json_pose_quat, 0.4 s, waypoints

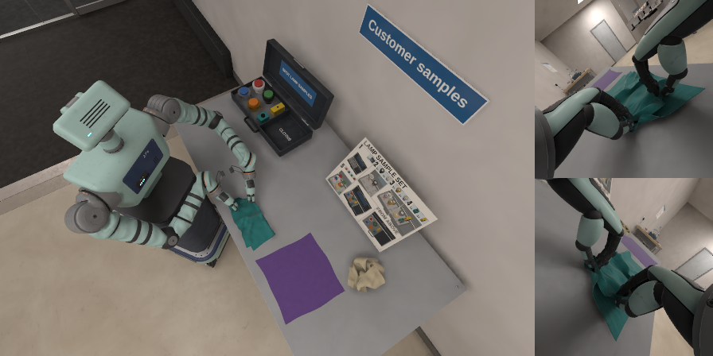R 370 83 10, 25 4 -97, 89 -41 21, 0, tips 14 37 102, 17 48 104, 3 51 104. L 424 138 15, 2 -26 -96, -62 75 -22, 0, tips 14 -35 102, 18 -47 104, 3 -48 104. Base. Camera 696 -250 1207, -18 40 -90, 93 37 -2
{"right": {"position": [0.370, 0.083, 0.010], "rotation": [0.050, 0.832, 0.540, 0.118], "gripper": 0.000, "thumb": [0.014, 0.037, 0.102], "index": [0.017, 0.048, 0.104], "middle": [0.003, 0.051, 0.104]}, "left": {"position": [0.424, 0.138, 0.015], "rotation": [0.033, 0.328, -0.935, 0.129], "gripper": 0.000, "thumb": [0.014, -0.035, 0.102], "index": [0.018, -0.047, 0.104], "middle": [0.003, -0.048, 0.104]}, "base": [0.000, 0.000, 0.000]}

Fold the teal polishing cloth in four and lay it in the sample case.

{"right": {"position": [0.369, 0.083, 0.009], "rotation": [0.047, 0.832, 0.540, 0.117], "thumb": [0.015, 0.044, 0.099], "index": [0.017, 0.042, 0.102], "middle": [0.003, 0.047, 0.103]}, "left": {"position": [0.425, 0.139, 0.014], "rotation": [0.062, 0.327, -0.934, 0.128], "thumb": [0.015, -0.045, 0.098], "index": [0.017, -0.041, 0.102], "middle": [0.004, -0.047, 0.104]}}
